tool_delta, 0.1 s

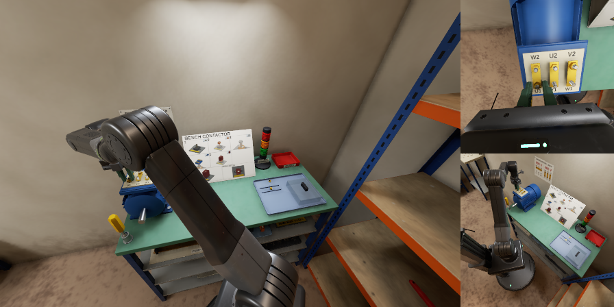R -434 495 504, 0 100 0, 98 0 22, 21. Base. Camera 739, 0 59 81, 100 0 0

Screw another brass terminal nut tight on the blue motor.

R500500500500500439500 B500500500
